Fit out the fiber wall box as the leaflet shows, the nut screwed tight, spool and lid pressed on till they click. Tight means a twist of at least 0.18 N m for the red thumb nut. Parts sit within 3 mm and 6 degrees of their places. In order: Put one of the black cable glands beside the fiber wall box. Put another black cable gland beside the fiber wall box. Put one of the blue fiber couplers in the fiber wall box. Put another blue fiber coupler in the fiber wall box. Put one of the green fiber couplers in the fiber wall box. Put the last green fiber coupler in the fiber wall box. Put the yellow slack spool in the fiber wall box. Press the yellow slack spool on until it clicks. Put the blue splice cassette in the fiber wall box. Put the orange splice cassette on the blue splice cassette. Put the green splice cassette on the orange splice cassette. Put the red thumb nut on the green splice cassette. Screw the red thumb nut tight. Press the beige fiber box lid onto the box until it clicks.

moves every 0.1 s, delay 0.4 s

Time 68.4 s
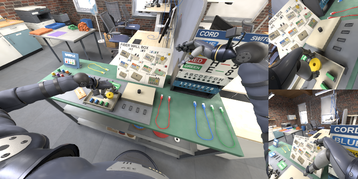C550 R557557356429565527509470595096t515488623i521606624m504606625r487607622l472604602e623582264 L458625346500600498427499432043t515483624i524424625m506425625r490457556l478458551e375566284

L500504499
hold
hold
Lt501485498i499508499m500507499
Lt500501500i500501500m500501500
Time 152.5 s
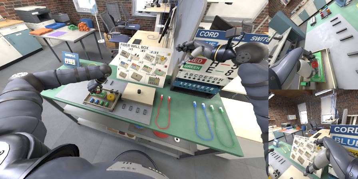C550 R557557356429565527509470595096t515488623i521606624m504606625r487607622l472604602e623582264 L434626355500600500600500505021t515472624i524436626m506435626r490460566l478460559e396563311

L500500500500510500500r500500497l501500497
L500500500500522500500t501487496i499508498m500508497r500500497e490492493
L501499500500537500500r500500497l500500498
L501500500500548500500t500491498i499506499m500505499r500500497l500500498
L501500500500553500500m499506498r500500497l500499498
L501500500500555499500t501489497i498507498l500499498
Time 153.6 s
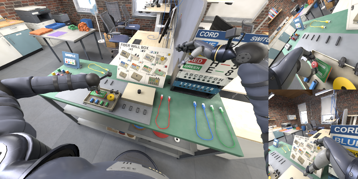C550 R557557356429565527509470595096t515488623i521606624m504606625r487607622l472604602e623582264 L434627355500600499557499418018t515471624i524438626m506437625r490460559l479459553e382559298

L501500500500537499500r500498499
L501500500500534499500
L501500500500533499500
L501500500500532500500
L501500500501531500500t501489497i499506498m501505498
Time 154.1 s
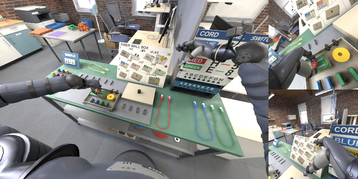C550 R557557356429565527509470595096t515488623i521606624m504606625r487607622l472604602e623582264 L434627354499600499472499404018t515470624i524438625m506437625r490458556l478458551e371555279

L501500500500532500500t501490498i499505499m501504499
L501500500500535500500t501488497m500505499
L501500500500539500500t500489498m500504499
L501500500500543499500t500487496i499506498m500505498
L502500500500548499500t500485496
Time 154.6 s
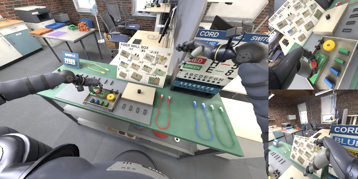C550 R557557356429565527509470595096t515488623i521606624m504606625r487607622l472604602e623582264 L434627355499600500420499440018t516471624i524438625m506437625r490457556l478458551e371555280

L502500500500553500500m500505498
L502500500500555501500t499486496e530504542
L502500500499555501500
L502500500499556501500
L502500500500554500500e534499533
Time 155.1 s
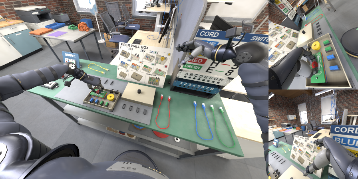C550 R557557356430566527509470595096t515488623i521606624m504606625r487607622l472604602e623582264 L434626355500600501400500509018t516471624i524439625m506438625r490457556l478458551e377557290

L501500500500544501500
L501500500500532501500t495486496i498507498m500503499
L501500500500518501500
L501500500500507501500
Lt493486496
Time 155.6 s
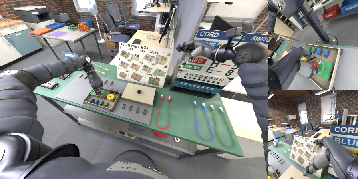C550 R557558356429565527509470595096t515488623i521606624m504606625r487607622l472604602e623582264 L434627355501600500458500591017t519471624i524438626m506439625r490457556l478458551e395559311

hold
Lt494490497i499506498m500502499
L501500500500500501500t498497499i500502499m500501499
L501500500500499501500t500501500i500499500m500499500
L501500500500498501500t500502500i500498500m500498500
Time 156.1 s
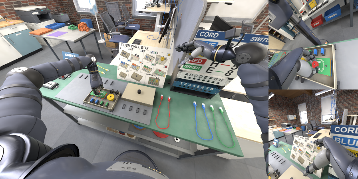C550 R557558356429566527509470595096t515488623i521606624m504606625r487607622l472604602e623582264 L434627355501600500473500596017t519471624i524437626m506439625r490457556l478458551e398559313

L500500500500496501500t500503500i500497500m500496500
L499500500500491500500t499504500i500496500m500495500
L498500500500486500500t497506500i500493500m500492500r500502504l500502504
L498500500500483500500t497503500r500501504l500501503
L499499499500482500500t497502500i500497500r500502507l501502506
L500499499500488500500t498500500
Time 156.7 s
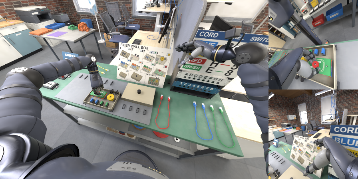C550 R557558356429565527509470595096t515488623i521606624m504606625r487607622l472604602e622582264 L434627355500600500468500595024t520474624i524434626m506436625r490457556l478458551e397559313

Lr499500503l500500503e497496498
Lt499500500m500499501r500500502l500500502
Lr500500502
hold
Lt500496500i500506500m500505500r500500501l500500501
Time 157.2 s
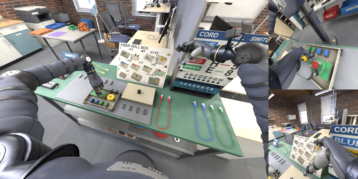C550 R557557356429565527509470595096t515488623i521606624m504606625r487607622l472604602e623582264 L434627355500600500445500583035t516478624i524428626m506429625r490460564l479461558e393559310

Lt500495500m500506500
Li500507500m500506500
Lt500496500i500507500m500506500
Lt499496500i500507500m500506500
L500500500t499501500m500506499
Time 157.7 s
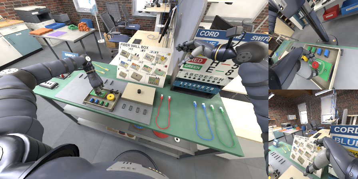C550 R557557356429565527509470595096t515488623i521606624m504606625r487607622l472604602e623582264 L434626355500600500445500584028t515475624i524432626m506432626r490460566l478461560e393558310

Li499501499m500506500
Lt501489498i499507498m500504498
Lt503472491i497516495m500512494r500500498l501500498
Lt505459481i496523490m499519489r500500497
L500500500500501500500t504462483m499518490r500500497l501500497
L500500500500505500500r500500497
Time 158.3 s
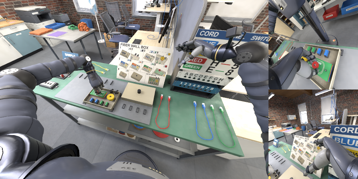C550 R557557356429565527509470595096t515488623i521606624m504606625r487607622l472604602e622582264 L434626355500600500445500584021t515474625i524438626m506440626r490460566l478461560e393558310

L500500500500510500500t504470488i496519493m502512494r500500497l501500497
L500500500500516500500t504465484i496521491m500514492r500500497
L499500500501520500500t503461481i495524489m500516491r500500497l500500498
L499500500500522500500t502458478i494526488m500518490r500499497l500500498
L499500499500523500500l500499498
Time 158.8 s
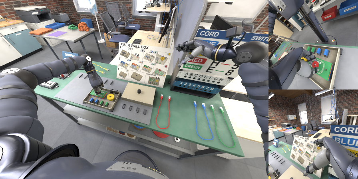C550 R557557356429565527509470595096t515488623i521606624m504606625r487607622l472604602e622582264 L434626355500600500449500586015t516471624i525439626m505442625r490460562l479461556e394558310

L499500499500524500500r499499498
L501500499500523500500i492527487m504511493l500499499e509495506
L501500499500518501500
L500500500500513500500t500460479r500499499l500499499
L499500499500508500500i493530486m503511494
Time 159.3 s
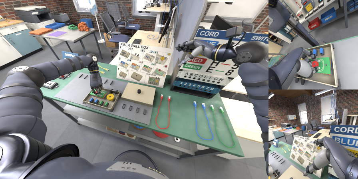C550 R557557356429565527509470595096t515488623i521606624m504606625r487607622l472604602e623582264 L434626355501600500485500599012t518469624i527439626m501447623r491459558l479460553e398558314

hold
Lt495461479i493531485m501510494r500499499
L496500500t492460479m499508495
hold
hold
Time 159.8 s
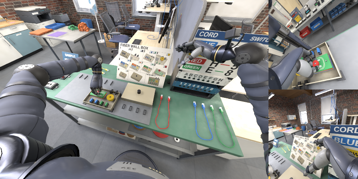C550 R557558356429565527509470595096t515488623i521606624m504606625r487607622l472604602e622582264 L434627355500600500510500599012t523469623i526436626m505446623r490458556l478459551e401558316

Lt492460479m501509495
hold
Lt497470487i495525490m500507496
Lt496489497i498509498m500502499
Lt500501500i499499500m500499500
Lt500502500i497497500m500498500
Lt500502500i499496500m500497500
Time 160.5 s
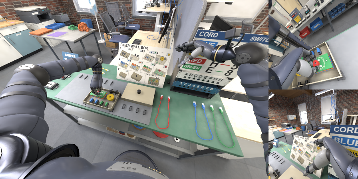C550 R557558356429565527509470595096t515488623i521606624m504606625r487607622l472604602e622582264 L434627355501600500510500599012t523469624i527437626m505446623r490457556l478459551e402558316

Lt499503500i499496500m500496500
Lt495510500i499491499m500483501r500500503l500500503
Lt494507500i498494499m501480502r500501503l500501503
Lt494504500m502483501r500502507l501502506
Li499500500m501496501r500501503
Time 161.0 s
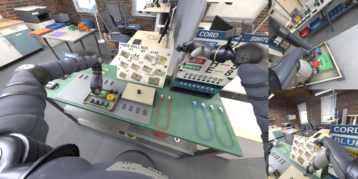C550 R557558356429565527509470595096t515488623i521606624m504606625r487607622l472604602e622582264 L434627355500600500511500599019t523472624i526433627m505444623r490457556l478459551e402558316

Li500501500m501502501r500500502l500500503
Lr500500502l500500502
Lm500502500
Lr500500502
Lr500500502l500500501
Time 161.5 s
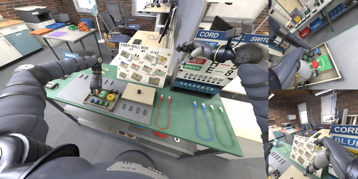C550 R557558356429565527509470595096t515488623i521606624m504606625r487607622l472604602e623582264 L434627355500600500510500599039t516479624i524426626m506425625r490459562l479461557e402558316

hold
Lt499500501
L500500500500498500500t499501501i500501500r500501501
L499500500500488500500t500496499i499504499m500503499r500501500l501500499
L498500500500475500500t500498500i500501500m500501500r500500501l501500500
L498500499500460500500
L499499499500451500500i500499500e476500482
L499499500500456500500
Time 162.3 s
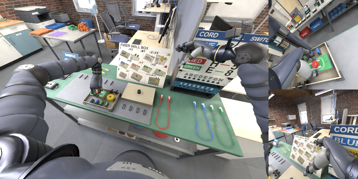C550 R557558356429565527509470595096t515488623i521606624m504606625r487607622l472604602e622582264 L434627355500600500509500600038t515480625i524427626m506427625r490459566l478461560e402558316

L500498500500467499500
L500499500500482499500
L500500500
L501500500501499500500
hold
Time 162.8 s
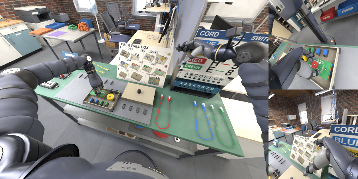C550 R557557356429566527509470595096t515488623i521606624m504606625r487607622l472604602e623582264 L434626355499600500440500580035t515478625i524428625m506428625r490460566l479461560e391558308

hold
Lt500495500i500504500m500504500
Lt500494500m500505500
Lt500494500i500504500m500505500
Lt500495500i500504500m500505500
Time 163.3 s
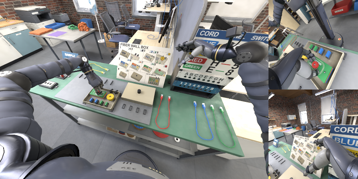C550 R557557356429565527509470595096t515488623i521606624m504606625r487607622l472604602e622582264 L433626355500600500431500573035t515478625i524428625m506428625r490460566l479461560e390558306

Lt499500500i500504500m500505500
Li500505500m500505500
L500500499t500500499i500505500m500505500
Lt501490497i500503499m500503498r500500499
Lt503472490i498510496m500510494r500500497l500500498
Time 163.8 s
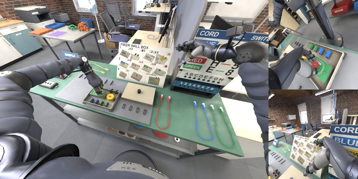C550 R557557356429565527509470595096t515488623i521606624m504606625r487607622l472604602e622582264 L433626355500600500431500573023t515472625i524433625m506434625r490460566l479461560e390558306

Lt505458481i497517493m499517491
L500500500499501500500t506456478i497520492m499520490r500500497l500500497
L501499499500505500500i497521491m499521489r500500497
L501500499500510500500l501499498
L500500499500516500500r500500497l501499498
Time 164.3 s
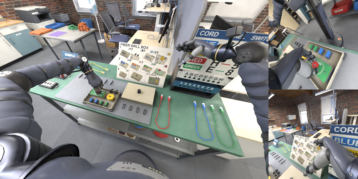C550 R557557356429565527509470595096t515488623i521606624m504606625r487607622l472604602e622582264 L433626355500600500431500573018t515471624i524437625m506438625r490460565l479461559e390558306

L501500500500520500500m501519490l500499498
L501500499500522500500t503459478i495522491m502516491r500500497l500500498e512497510
L500500499500523500500
L500500499500524501500t499460478i495524490m502514492r499499498l500499498
L498500498500523501500
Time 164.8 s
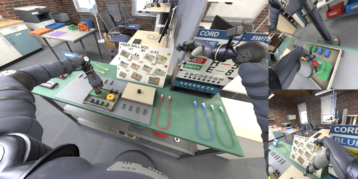C550 R557557356429565527509470595096t515488623i521606624m504606625r487607622l472604602e623582264 L434626355500600500442500582014t517468624i525437625m503442624r490460561l479460555e392559309

L497500498500518500500t493461479i496527488r500499498l500499498
L497500498500513500500
L497500499500508501500t489462480i499528488m501511494r500499499
hold
Lt486463480i502529488r499498500
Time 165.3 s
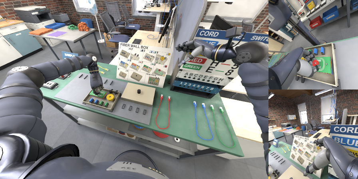C550 R557557356429565527509471595096t515488623i521606624m504606625r487607622l472604602e622582264 L434626355500600500480500598012t526466623i523434626m505445623r490459557l479459552e398558314

Lt484462479m500510494
hold
Lt490461479i498528489m500509495
Lt513467482i496526490m500512494
Lt514479489m499518491
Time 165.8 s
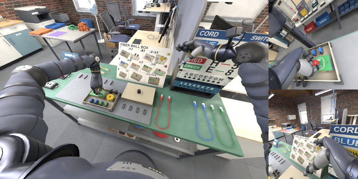C550 R557557356429565527509471595096t515488623i521606624m504606625r487607622l472604602e622582264 L434627355501600500493500600012t526467623i521434625m506446623r490457556l478458551e400558315

Lt513482490i495517493
L498501506t510494498i500509496m498513493r500501501l500501501
R500501502 L498501506t506517506i501494500m498498498r500501504l501501503
Lt506535509i500483501m499486500r500502505l501503506
Lt507540509i501481501m500485500r500502508l501502507
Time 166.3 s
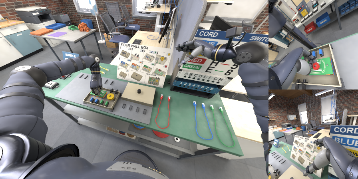C549 R557557356429565527509470595096t515488623i521606624m504606625r487607622l472604602e622582265 L434626354500600499493501600000t507445615i521444623m507441625r490457556l478458551e400559316

Lt508546509i500487501m499489501
R498501503 L494505504t509543506i500496501r500501503
Lt506517501r500500501
Lt501496500i500501500
Lt499488500
